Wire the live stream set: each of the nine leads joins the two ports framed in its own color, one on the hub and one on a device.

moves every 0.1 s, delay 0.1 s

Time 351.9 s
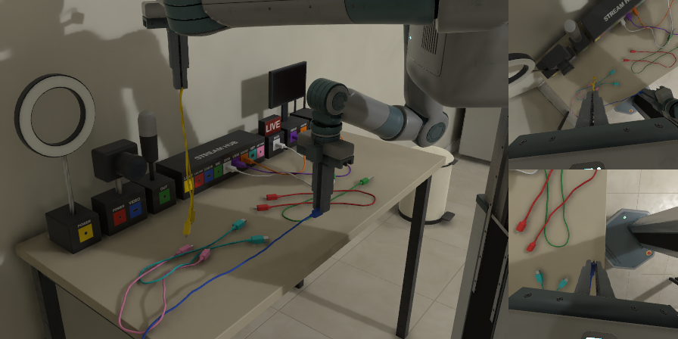C524 R541645517500600500566500425011e609606560 L463573521500600500593500536003e484517439

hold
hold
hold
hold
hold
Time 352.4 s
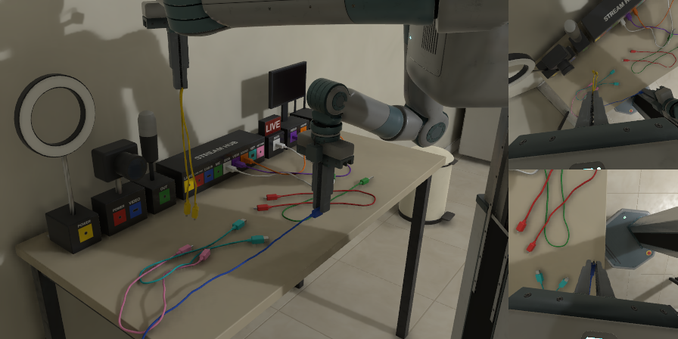C524 R541645517500600500566500425011e609606560 L463573521500600500593500536003e484517439

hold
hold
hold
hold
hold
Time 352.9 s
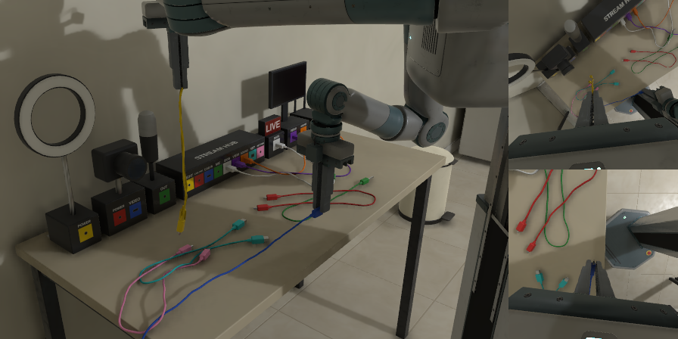C524 R541645517500600500566500425011e609606560 L463573521500600500593500536003e484517439

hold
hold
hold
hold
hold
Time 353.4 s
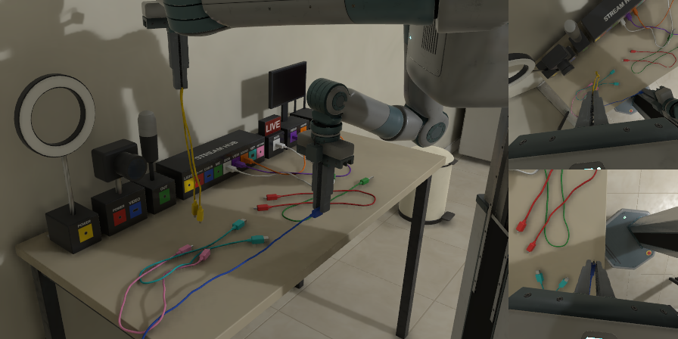C524 R541645517500600500566500425011e609606560 L463573521500600500593500536003e484517439

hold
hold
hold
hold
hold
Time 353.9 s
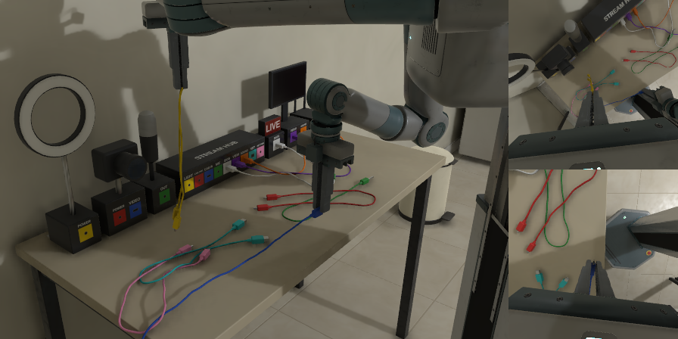C524 R541645517500600500566500425011e609606560 L463573521500600500593500536003e484517439

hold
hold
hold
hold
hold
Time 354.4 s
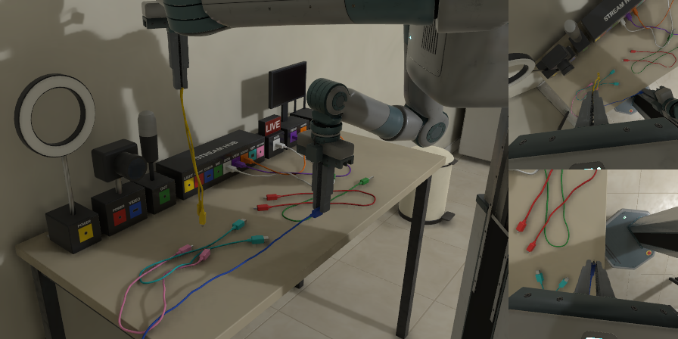C524 R541645517500600500566500425011e609606560 L463573521500600500593500536003e484517439

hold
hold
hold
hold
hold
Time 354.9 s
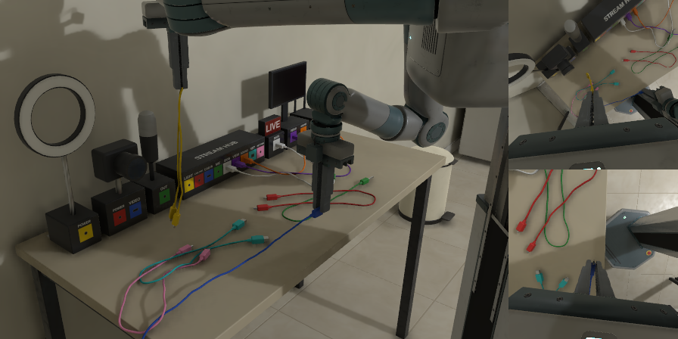C524 R541645517500600500566500425011e609606560 L463573521500600500593500536003e484517439

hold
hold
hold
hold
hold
